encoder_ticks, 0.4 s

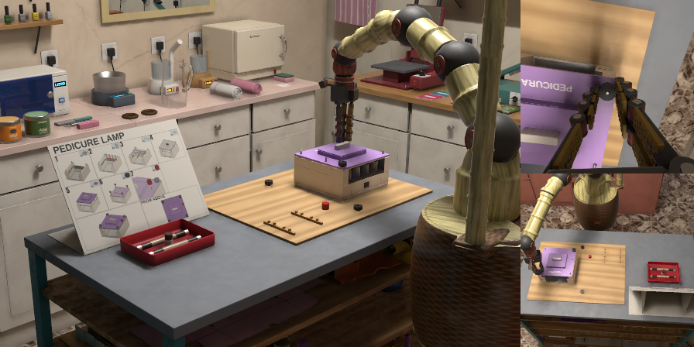R joints 29 47 16 52 0 65 148, 716 -382 139, 0 -1 -100, 6 -100 1, 25. Torso joints 264. Base. Camera -692 1731 844, 61 -73 -31, -77 -64 0
2378,2583,2226,2635,2043,2787,3727,25,264,0,0,2048

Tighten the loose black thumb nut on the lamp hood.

2379,2585,2225,2632,2049,2788,3728,37,264,0,0,2048
